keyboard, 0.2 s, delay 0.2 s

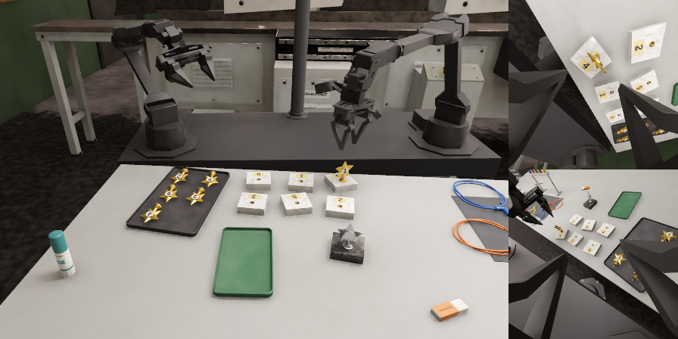R -139 270 957, 56 55 -61, -77 8 -63, 66. L 234 399 856, -11 99 -5, -65 -11 -75, 66. Camera 526, 0 49 87, 100 0 0

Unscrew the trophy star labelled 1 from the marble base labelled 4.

L> a1 f11 s5 e12 l3
